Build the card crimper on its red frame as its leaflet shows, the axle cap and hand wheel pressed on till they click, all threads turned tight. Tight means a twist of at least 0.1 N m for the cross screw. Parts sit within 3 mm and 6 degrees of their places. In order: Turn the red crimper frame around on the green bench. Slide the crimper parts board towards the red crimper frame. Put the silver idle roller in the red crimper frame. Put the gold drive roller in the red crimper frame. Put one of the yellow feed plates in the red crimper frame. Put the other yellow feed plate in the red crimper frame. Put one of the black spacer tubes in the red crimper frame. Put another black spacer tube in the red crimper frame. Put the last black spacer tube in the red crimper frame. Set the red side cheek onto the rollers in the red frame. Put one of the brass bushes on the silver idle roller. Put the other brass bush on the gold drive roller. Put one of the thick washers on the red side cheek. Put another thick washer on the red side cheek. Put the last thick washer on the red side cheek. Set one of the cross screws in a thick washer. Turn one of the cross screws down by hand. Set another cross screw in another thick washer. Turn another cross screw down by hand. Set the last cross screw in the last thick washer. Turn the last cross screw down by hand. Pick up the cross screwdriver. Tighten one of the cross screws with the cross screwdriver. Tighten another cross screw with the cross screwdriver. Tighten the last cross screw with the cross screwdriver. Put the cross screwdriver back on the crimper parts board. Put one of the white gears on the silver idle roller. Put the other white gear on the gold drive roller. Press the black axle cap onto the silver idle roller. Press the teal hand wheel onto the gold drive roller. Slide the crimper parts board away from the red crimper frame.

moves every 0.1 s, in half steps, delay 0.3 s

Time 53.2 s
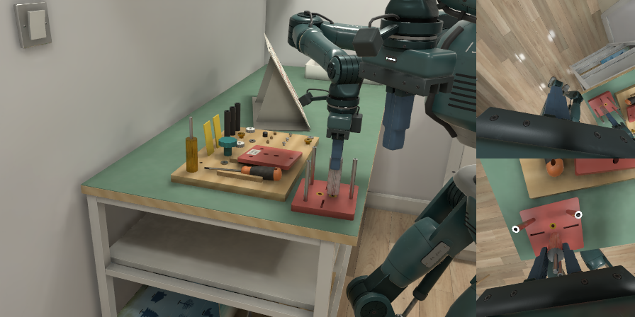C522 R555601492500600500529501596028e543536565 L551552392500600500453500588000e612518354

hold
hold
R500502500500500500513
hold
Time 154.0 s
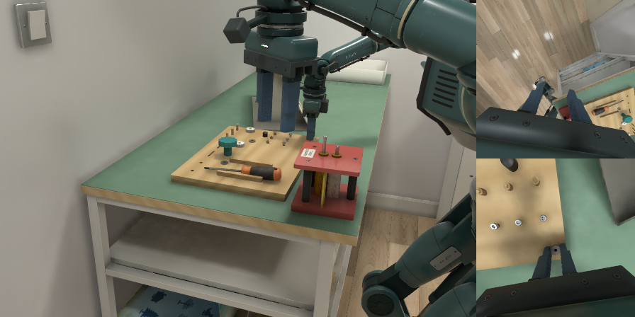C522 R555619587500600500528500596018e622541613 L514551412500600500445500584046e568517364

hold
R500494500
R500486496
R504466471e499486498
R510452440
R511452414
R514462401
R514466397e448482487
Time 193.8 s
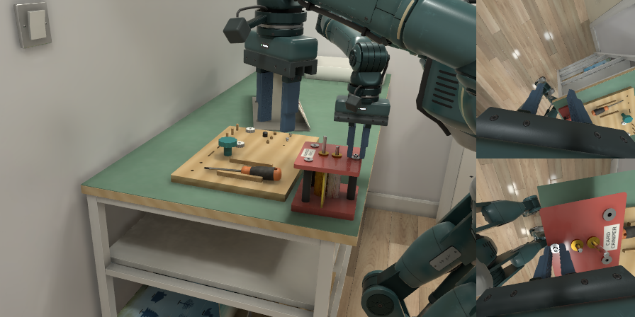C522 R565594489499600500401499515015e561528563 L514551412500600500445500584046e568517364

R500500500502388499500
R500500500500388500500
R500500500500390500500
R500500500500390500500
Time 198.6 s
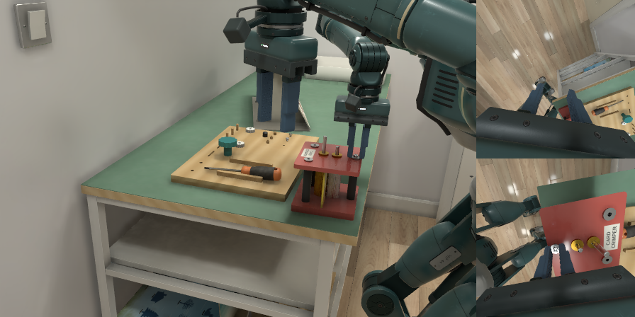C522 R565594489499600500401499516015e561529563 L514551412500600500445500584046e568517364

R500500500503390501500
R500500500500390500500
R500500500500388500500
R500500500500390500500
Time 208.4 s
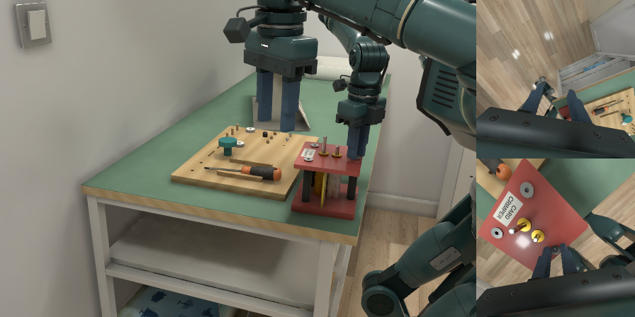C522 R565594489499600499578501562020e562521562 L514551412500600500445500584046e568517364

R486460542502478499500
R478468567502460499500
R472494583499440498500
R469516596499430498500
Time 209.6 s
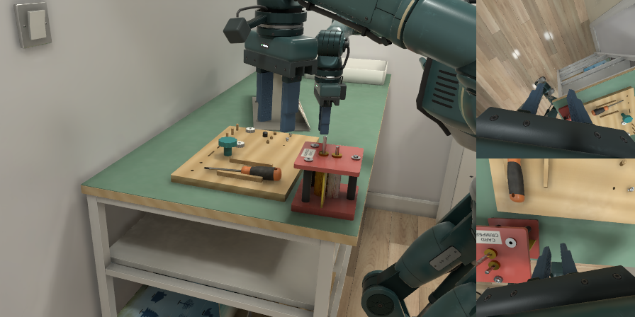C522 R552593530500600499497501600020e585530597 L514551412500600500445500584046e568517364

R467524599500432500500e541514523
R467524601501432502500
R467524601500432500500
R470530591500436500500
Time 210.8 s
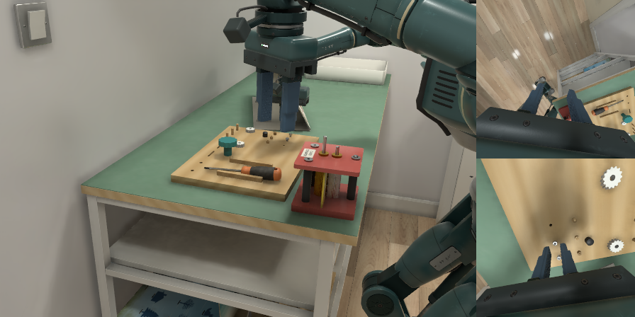C522 R536610580500600499406501535020e604540608 L514551412500600500445500584046e568517364

R502548499
R502542499
R500520500
R500506500
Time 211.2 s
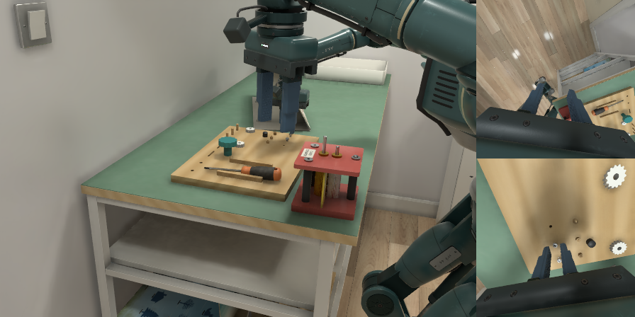C522 R537614580500600500406500535020e604541608 L514551412500600500445500584046e568517364

hold
R500500500500500500481
hold
hold
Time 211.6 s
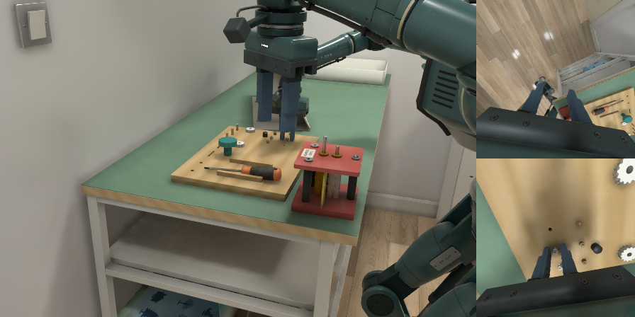C522 R536618580500600500406500535020e603543608 L514551412500600500445500584046e568517364

hold
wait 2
R500484500
R501466497500498500500
R501454478500482500500e499476498
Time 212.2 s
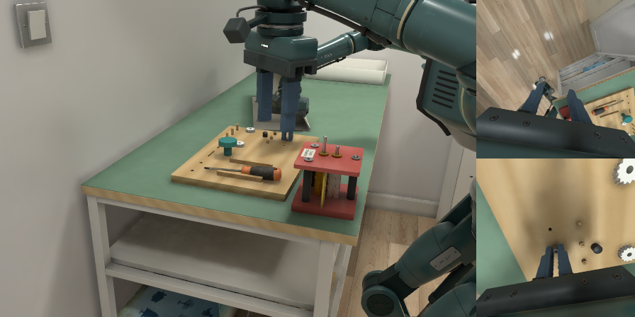C522 R536618580500600500406500535010e603543608 L514551412500600500445500584046e568517364

R500450453500464500500
R499452428500444500500
R501460411500432500500
R502466404500426500500
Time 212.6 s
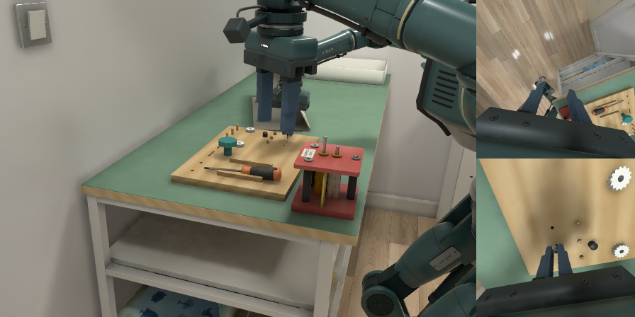C522 R537612578500600500405500530010e603540608 L514551412500600500445500584046e568517364

R501466402499426498500
R501464402499426498500
R501464402498426501500
R503466402498424501500e448478460
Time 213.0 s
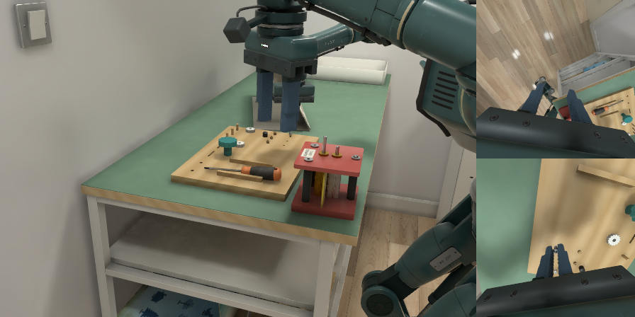C522 R537603560499600500402499483010e596536604 L514551412500600500445500584046e568517364

R502466404500426500500e445476453
R502466404500426500500e443480445
R501468402499426498500e447482443
R501474402499426498500
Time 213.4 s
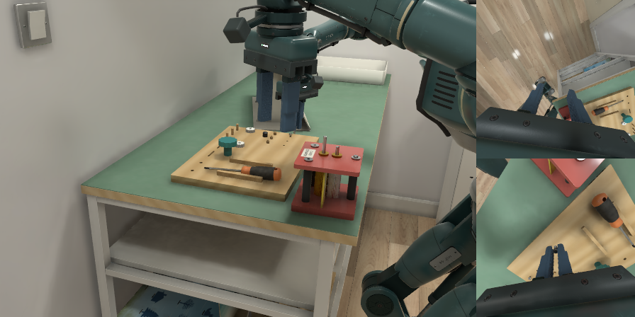C522 R537595539500600500427499432010e585533596 L514551412500600500445500584046e568517364

R499480403498424501500
R501486402498424501500
R501490402498424501500
R501492407500426500500
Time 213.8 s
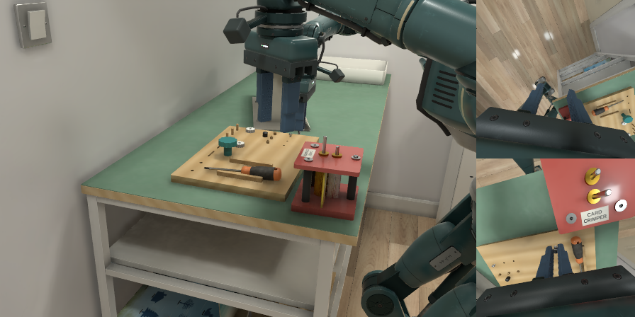C522 R537588518500600500474500403010e572529583 L514551412500600500445500584046e568517364

R501494416500432500500
R502508428498444501500
R502520442498458501500
R500522467500478500500
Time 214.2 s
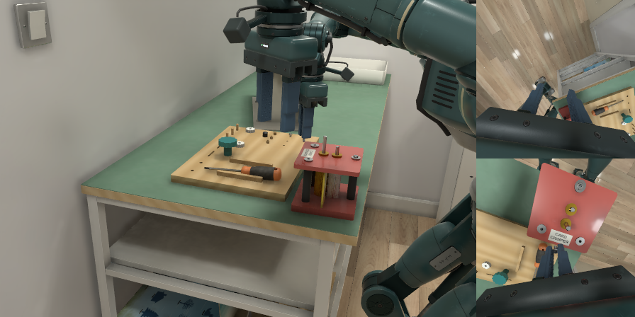C522 R537585497500600500531500405010e563529567 L514551412500600500445500584046e568517364

R499514489500492500500
hold
hold
hold
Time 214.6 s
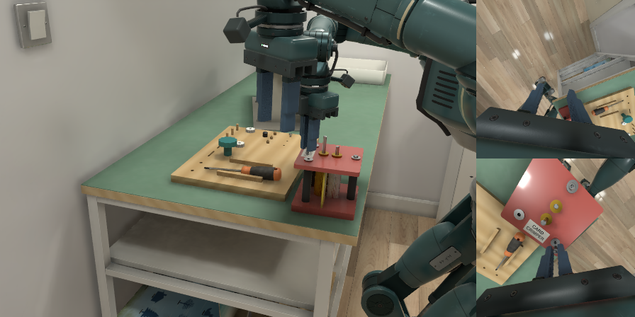C522 R538588484501600500559500419010e558531556 L514551412500600500445500584046e568517364

hold
R501502502
R502504504
R504504505
R504504505
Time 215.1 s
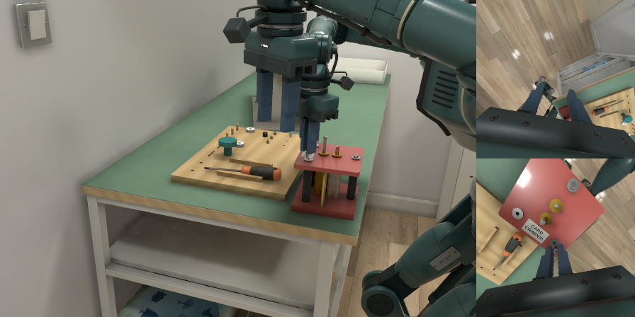C522 R537589484500600500560499420010e558532556 L514551412500600500445500584046e568517364

R503506503
R503508501
hold
R500504500
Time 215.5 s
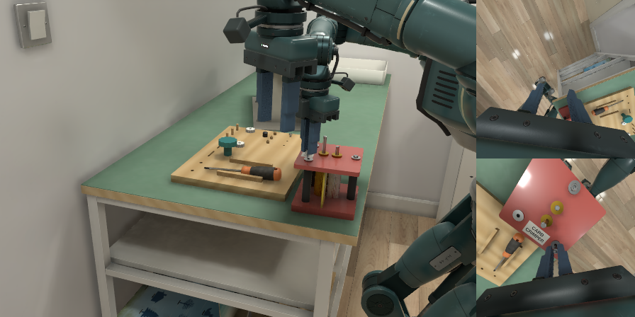C522 R538590485500600500560500420010e559532557 L514551412500600500445500584046e568517364

R500504500
R500508500
R500510500
R500510500
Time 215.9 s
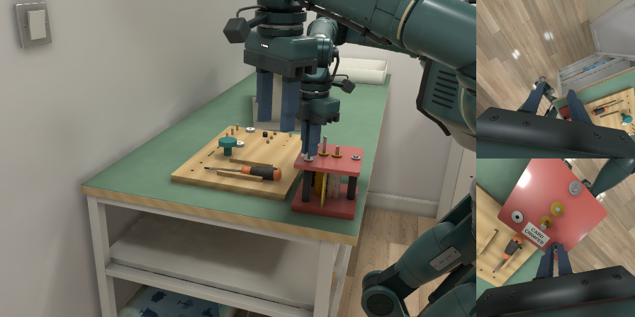C522 R538591485500600500560499420010e559533557 L514551412500600500445500584046e568517364

R500508500
R500508500
R500500500
hold
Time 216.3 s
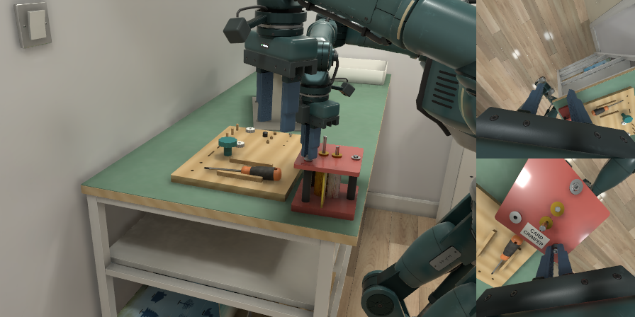C522 R538593485500600500560499420010e558534557 L514551412500600500445500584046e568517364

hold
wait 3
R500500500500508500500
R500500500500546500500
R500500500500588500500
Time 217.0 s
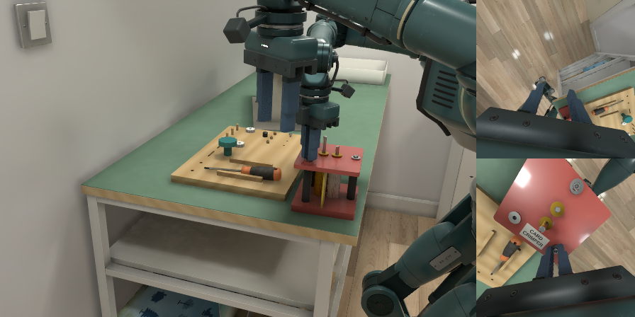C522 R538594485500600500560499420010e558534557 L514551412500600500445500584046e568517364

R500500500500606500500
R500500500500610500500
R500500500500610500500
R501500502500612500500
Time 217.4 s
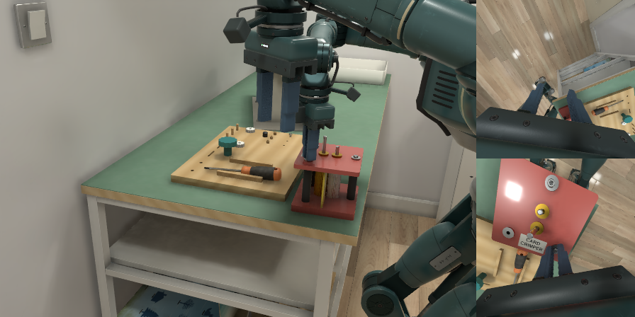C522 R539594485500600499519499402010e559533557 L514551412500600500445500584046e568517364

R499500503502612499500e502484499
R499500503502610499500
R499500503502610499500
R501500502502610499500
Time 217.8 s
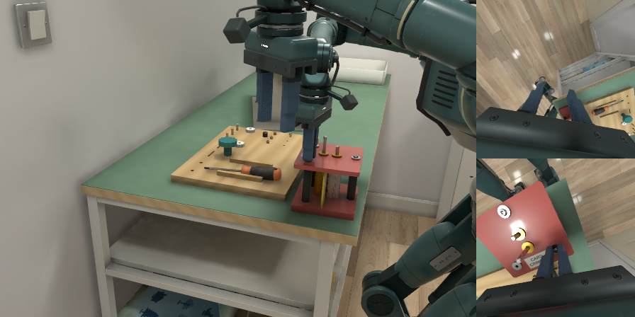C522 R538594485500600499441499420010e559532557 L514551412500600500445500584046e568517364

R502500504502612499500
R502500504502612499500
R502500504502612499500e503482497
R502500504502610499500
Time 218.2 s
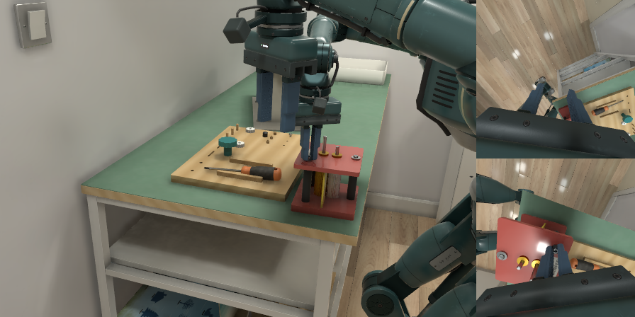C522 R538594485500600499401500489010e559530557 L514551412500600500445500584046e568517364

R502500504502610499500
R502500504502610499500
R502500504502612499500
R503500503502612499500
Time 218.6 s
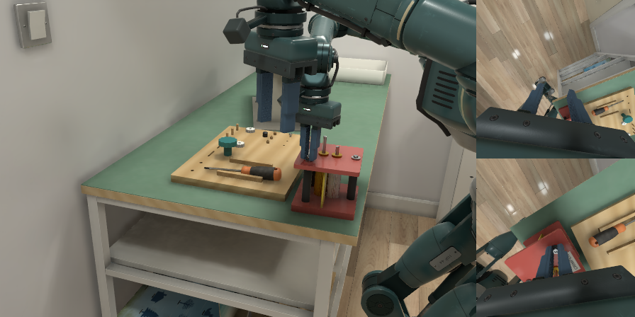C522 R538594485500600499425501566010e559526556 L514551412500600500445500584046e568517364

R503500503502612499500e504478494
R503500503501610497500
R503500503501610497500
R503500503502610499500
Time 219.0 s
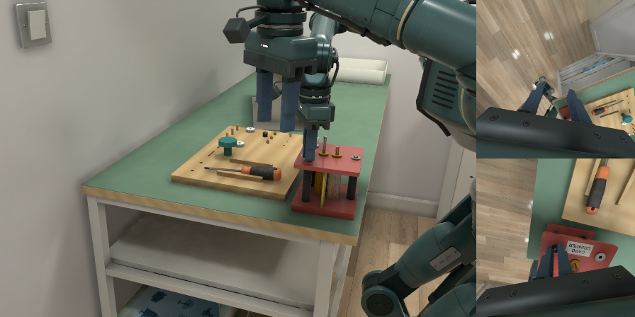C522 R538594485499600499499501600010e560524556 L514551412500600500445500584046e568517364

R503500503502612499500
R503500501502596499510
R503500501502520499505
R501500502500436500500
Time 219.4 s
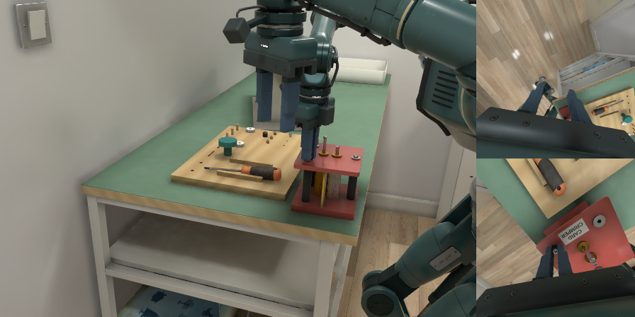C522 R538594485499600499573501568010e561520554 L514551412500600500445500584046e568517364

R500500500499396498500e496516506
R500500500499390498500
R500500500500390500500
R500500500498388501500
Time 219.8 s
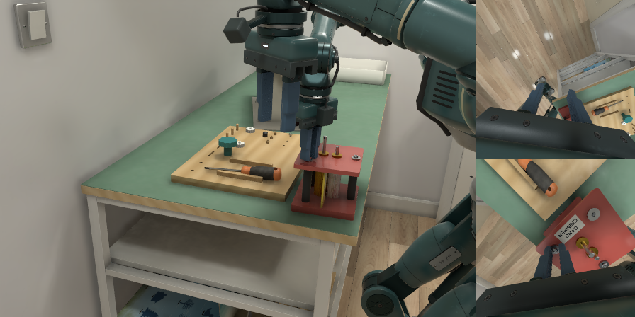C522 R538594485500600499570501572015e561519554 L514551412500600500445500584046e568517364

R502500499500390500500
R500500500500390500500
R500500500500388500500
R500500500498390501500
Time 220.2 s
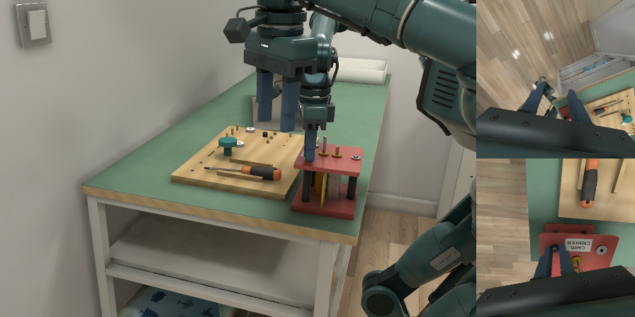C522 R539594485500600499494501600015e560523556 L514551412500600500445500584046e568517364

R500500500498390501500e499508503
R500500500500390500500
R499500498500388500500
R499500498500388500500
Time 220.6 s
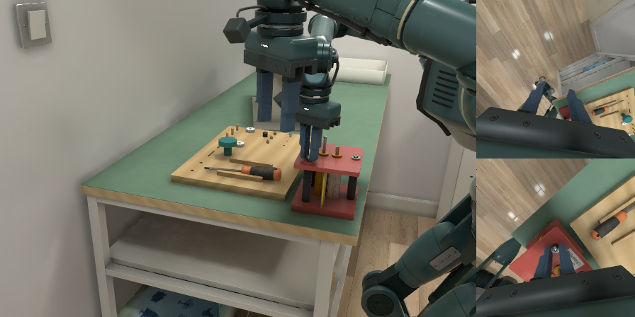C522 R539594486500600499423501563015e559527556 L514551412500600500445500584046e568517364

R500500500500390500500
R500500500498388501500
R500500500500388500500
R500500500500390500500
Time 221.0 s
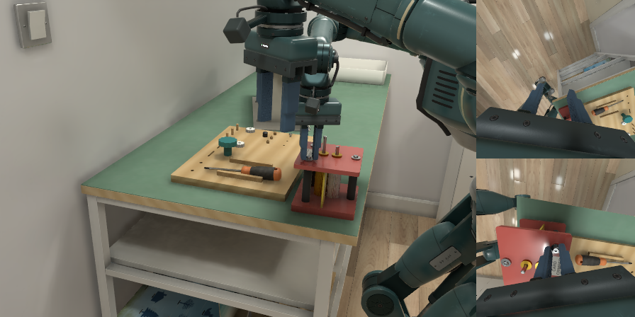C522 R538594485500600500401500485015e559529557 L514551412500600500445500584046e568517364

R500500500500390500500
R500500500500388500500
R500500500500388500500e500502500
R500500500500390500500
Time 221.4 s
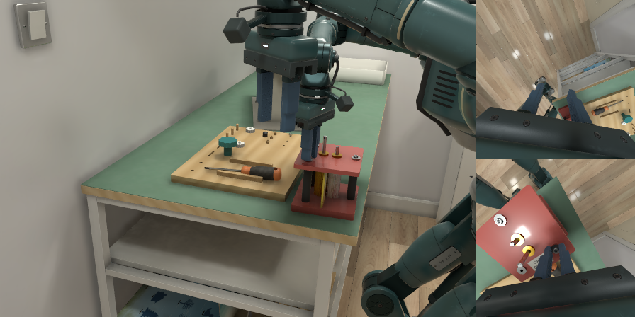C522 R538593485500600499444499417015e559532557 L514551412500600500445500584046e568517364

R500500500500390500500
R500500500500404500485
R500500500500480500500
R500500500500564500500
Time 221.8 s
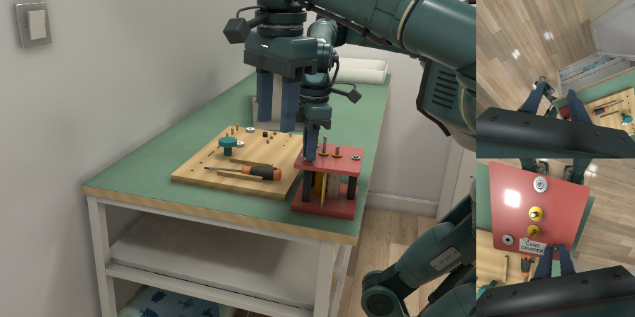C522 R539594485500600500524500403015e559533557 L514551412500600500445500584046e568517364

R500500500500604500500
R500500500500612500500
R501500502500612500500e501486497
R501500502500612500500
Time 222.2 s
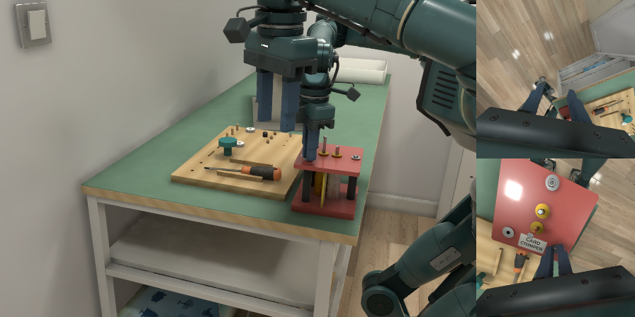C522 R538594485500600499520499402010e559534557 L514551412500600500445500584046e568517364

R501500502500610500500
R501500502500610500500
R501500502502612499500
R501500502501612497500e502486499
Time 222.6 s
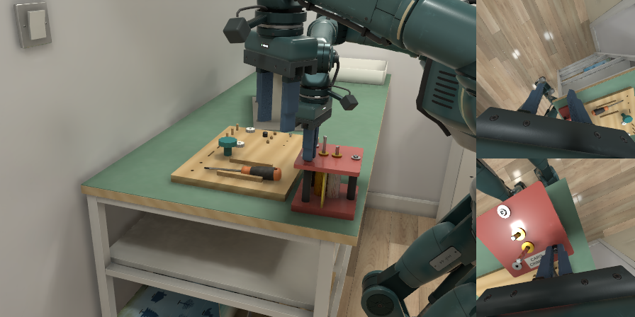C522 R538594485500600499441499420010e559532557 L514551412500600500445500584046e568517364

R501500502500610500500
R502500504500610500500
R502500504502612499500
R502500504502612499500
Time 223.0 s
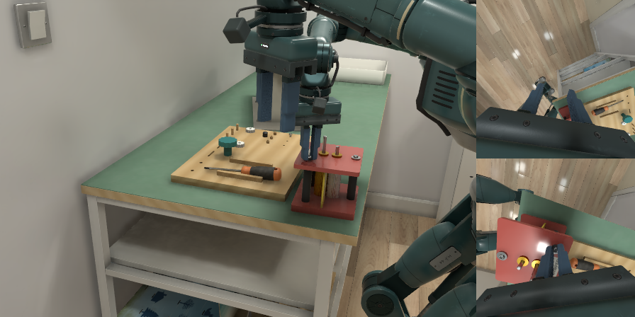C522 R538594485500600499401500490010e559530557 L514551412500600500445500584046e568517364

R502500504502612499500e503482497
R502500504502610499500
R502500504501610497500
R503500503499612498500
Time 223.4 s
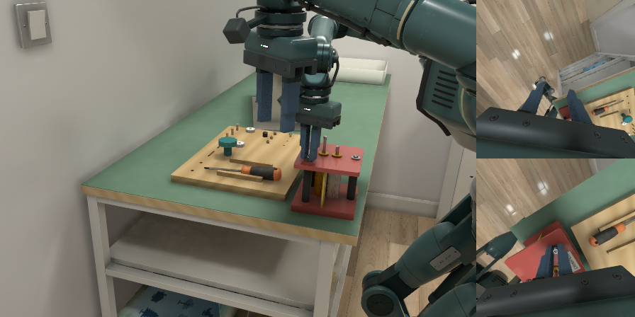C522 R538594485500600499425500567010e559527556 L514551412500600500445500584046e568517364

R503500503502612499500
R503500503502610499500e503480492
R503500503502610499500
R503500503502612499500
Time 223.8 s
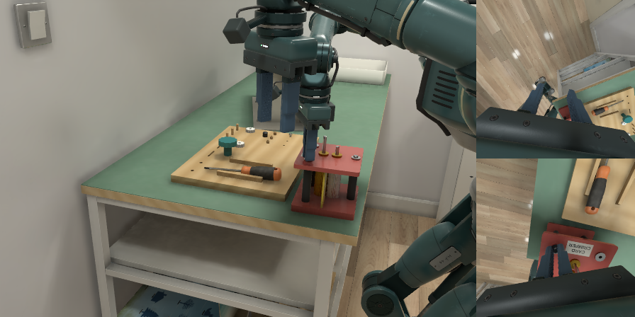C522 R538594485500600499499501600010e560524556 L514551412500600500445500584046e568517364

R503500501501612497500
R503500501501602497500e506478493
R503500501502564499500
R501500502502524499500
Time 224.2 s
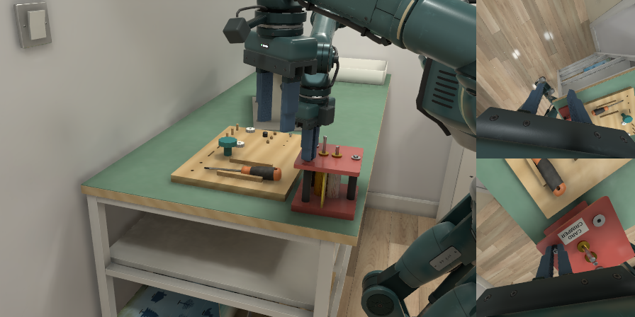C522 R538594485499600499573501568010e561520555 L514551412500600500445500584046e568517364

hold
hold
R503500501500452500510
R503500501500406500505
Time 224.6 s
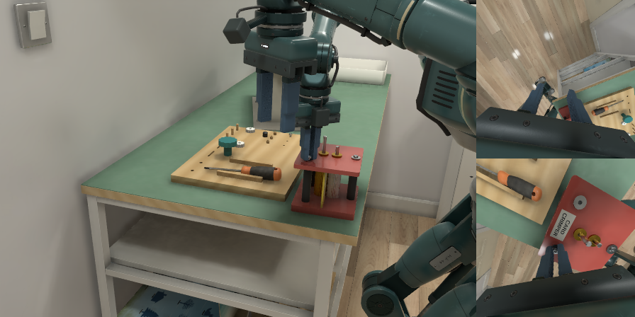C522 R538594485500600500594500534010e561517553 L514551412500600500445500584046e568517364

R500500500500390500500
R498500501500390500500
R500500500500388500500
R500500500500388500500
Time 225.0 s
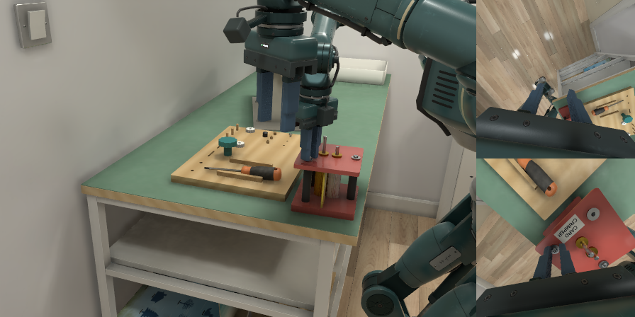C522 R539594485500600500570500571015e561519554 L514551412500600500445500584046e568517364

R500500500500390500500
R499500498500390500500
R499500498499390498500
R500500500497390499500e499508503
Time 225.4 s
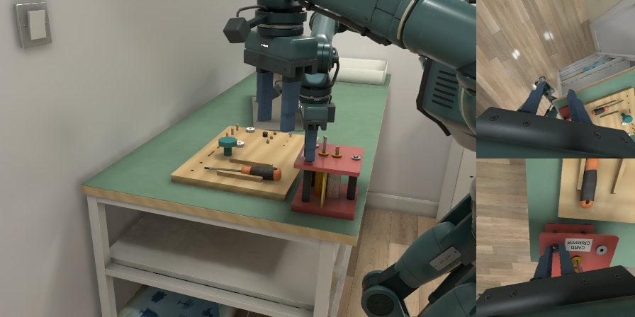C522 R538594486500600500494500600015e560523555 L514551412500600500445500584046e568517364

R501500502498390501500
R500498500498390501500
R500500500500388500500
R500500500500388500500
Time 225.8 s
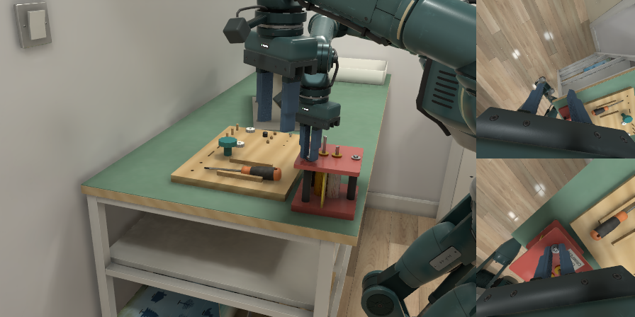C522 R538594485500600499423501563015e559526556 L514551412500600500445500584046e568517364

R500500500500390500500
R499500498500390500500
R500500500500390500500
R500500500500388500500
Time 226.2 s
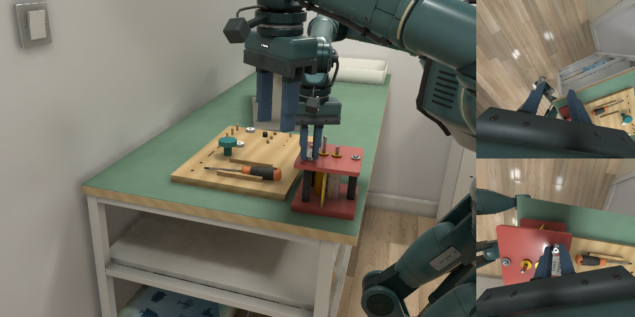C522 R539594485500600499401500485015e559529557 L514551412500600500445500584046e568517364

R500500500498388501500
R500500500500388500500
R500500500500390500500e500500500
R499500498500390500500
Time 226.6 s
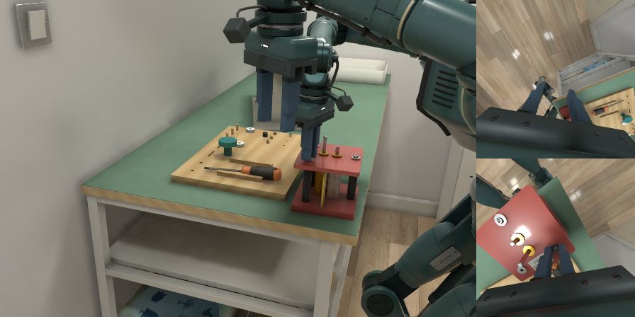C522 R538593485500600500445500417015e559532557 L514551412500600500445500584046e568517364

R500500500500390500500
R500500500500404500485
R500500500500480500500
R500500500500564500500
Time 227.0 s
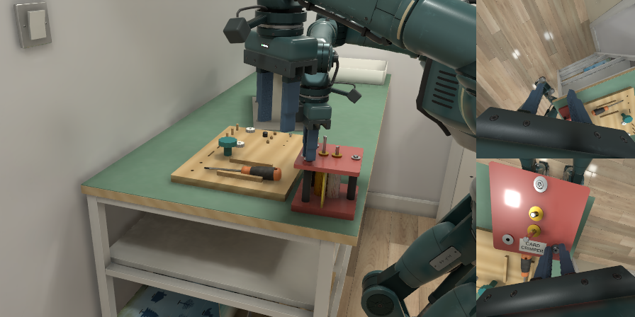C522 R538594485500600500524500403015e559533557 L514551412500600500445500584046e568517364

R500502500500604500500
R500502500500612500500
R501502502500612500500
R501502502500610500500e502486499
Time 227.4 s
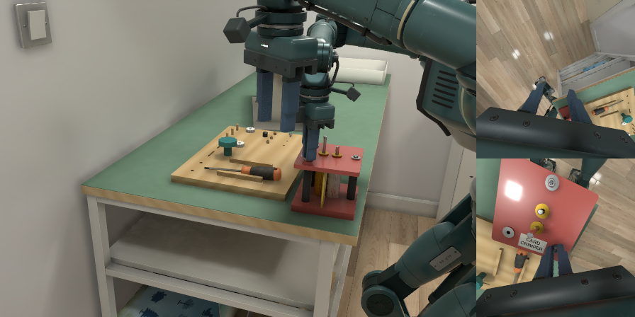C522 R538593485500600499520499402010e559534557 L514551412500600500445500584046e568517364

R501502502502610499500
R501502502502610499500
R501500502500610500500
R501500502500612500500
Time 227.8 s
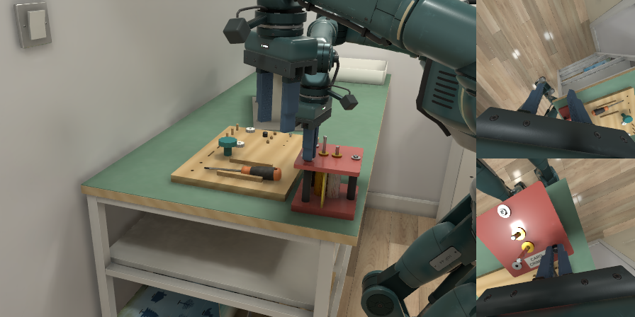C522 R538593485500600499441499419010e559532557 L514551412500600500445500584046e568517364

R501502502500612500500
R501502502502612499500e502486499
R501502502502610499500
R501502502502610499500
